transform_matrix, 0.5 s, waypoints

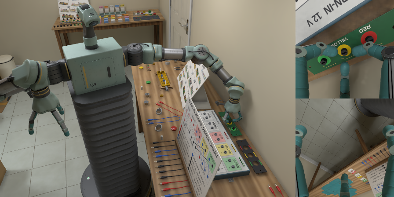R 373 -256 401, 0 0 -100, 0 100 0, 142, tips 0 -82 147, 71 41 147, -71 41 147. L 347 695 33, 0 0 -100, -97 26 0, 30, tips 0 23 133, 20 -11 132, -20 -11 133. Base. Camera 1173 -173 1016, -75 30 -58, 40 91 -4
right matrix: -1.000 0.000 -0.003 0.373 0.000 1.000 0.001 -0.256 0.003 0.001 -1.000 0.401; gripper: 0.142; thumb: 0.000 -0.082 0.147; index: 0.071 0.041 0.147; middle: -0.071 0.041 0.147
left matrix: -0.261 -0.965 0.000 0.347 -0.965 0.261 -0.001 0.695 0.000 -0.001 -1.000 0.033; gripper: 0.030; thumb: 0.000 0.023 0.133; index: 0.020 -0.011 0.132; middle: -0.020 -0.011 0.133
base: 0.000 0.000 0.000

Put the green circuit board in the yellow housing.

right matrix: -1.000 0.000 -0.003 0.372 0.000 1.000 0.001 -0.256 0.003 0.001 -1.000 0.401
left matrix: -0.261 -0.965 0.003 0.349 -0.965 0.261 0.001 0.695 -0.001 -0.002 -1.000 0.017; index: 0.020 -0.012 0.132; middle: -0.020 -0.011 0.132
